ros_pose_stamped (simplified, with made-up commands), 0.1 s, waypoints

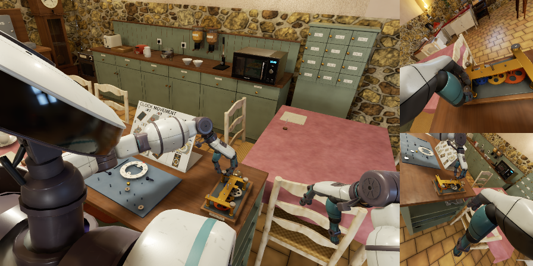R 496 -455 251, 0 0 -100, 87 50 0, 119, tips 21 -14 152, 30 130 154, 6 130 155. L 807 -99 99, 0 -2 -100, -17 99 -2, 20, tips 23 -38 152, 33 -81 155, 9 -77 153. Base. Camera -108 -245 837, 83 25 -50, 30 -95 3
right_pose: {position: {x: 0.4955, y: -0.4551, z: 0.2513}, orientation: {x: -0.501, y: -0.866, z: 0.002, w: 0.001}}
right_gripper: {position: 0.1190}
right_thumb: {thumb_x: 0.0213, thumb_y: -0.0136, thumb_z: 0.1519}
right_index: {index_x: 0.0299, index_y: 0.1296, index_z: 0.1536}
right_middle: {middle_x: 0.0057, middle_y: 0.1303, middle_z: 0.1545}
left_pose: {position: {x: 0.8069, y: -0.0993, z: 0.0991}, orientation: {x: 0.083, y: -0.996, z: 0.010, w: 0.001}}
left_gripper: {position: 0.0199}
left_thumb: {thumb_x: 0.0234, thumb_y: -0.0383, thumb_z: 0.1523}
left_index: {index_x: 0.0335, index_y: -0.0805, index_z: 0.1546}
left_middle: {middle_x: 0.0086, middle_y: -0.0765, middle_z: 0.1535}
base: {forward: 0.0000, left: 0.0000, turn_left: 0.000}

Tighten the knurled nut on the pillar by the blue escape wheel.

right_pose: {position: {x: 0.4953, y: -0.4559, z: 0.2514}, orientation: {x: -0.501, y: -0.866, z: 0.003, w: 0.001}}
right_thumb: {thumb_x: 0.0212, thumb_y: -0.0135, thumb_z: 0.1519}
right_index: {index_x: 0.0300, index_y: 0.1295, index_z: 0.1536}
left_pose: {position: {x: 0.8063, y: -0.0995, z: 0.0986}, orientation: {x: 0.181, y: -0.983, z: 0.014, w: -0.004}}
left_gripper: {position: 0.0226}
left_thumb: {thumb_x: 0.0240, thumb_y: -0.0374, thumb_z: 0.1518}
left_index: {index_x: 0.0335, index_y: -0.0820, index_z: 0.1546}
left_middle: {middle_x: 0.0086, middle_y: -0.0774, middle_z: 0.1528}
base: {forward: -0.0002, left: 0.0001, turn_left: 0.001}
